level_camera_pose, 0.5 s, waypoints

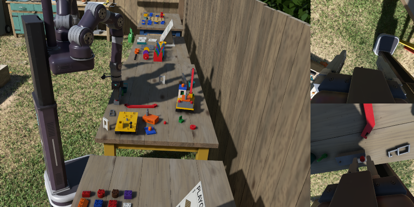R -227 823 1662, 0 100 0, -2 0 -100, 27. L -589 607 2131, 0 100 0, 49 0 -87, 94. Base. Camera 1677, 2 46 89, 100 -4 0
R443706665500600500498500400027 L353652783500600500549500413094 B500500500

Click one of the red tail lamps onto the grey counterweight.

R443709665
